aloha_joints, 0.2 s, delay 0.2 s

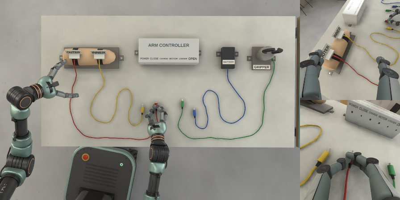R joints -7 13 101 29 -40 49, 565 -249 19, 79 22 -57, 44 -85 29, 0, tips 0 -6 143, 12 -2 142, -12 13 147. L joints 24 3 99 34 -91 37, 616 134 169, 45 -52 -73, -85 -50 -17, 126, tips 0 75 145, 12 -74 147, -12 -74 147. Torso joints 725. Base. Camera 614 -224 1538, -1 0 -100, 20 -98 -1
[0.420, 0.058, 1.722, 0.602, -1.580, 0.645, 1.00, 0.000, 0.075, 0.145, 0.012, -0.074, 0.147, -0.012, -0.074, 0.147, -0.123, 0.219, 1.766, 0.508, -0.705, 0.856, 0.00, 0.000, -0.006, 0.143, 0.012, -0.002, 0.142, -0.012, 0.013, 0.147, 0.725, 0.000, 0.000, 0.000]

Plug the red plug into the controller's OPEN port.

[0.421, 0.058, 1.720, 0.601, -1.580, 0.644, 1.00, 0.000, 0.075, 0.145, 0.012, -0.074, 0.147, -0.012, -0.074, 0.147, -0.121, 0.218, 1.758, 0.514, -0.706, 0.852, 0.00, 0.000, 0.019, 0.127, 0.012, 0.009, 0.145, -0.012, -0.019, 0.130, 0.725, 0.000, 0.000, 0.000]
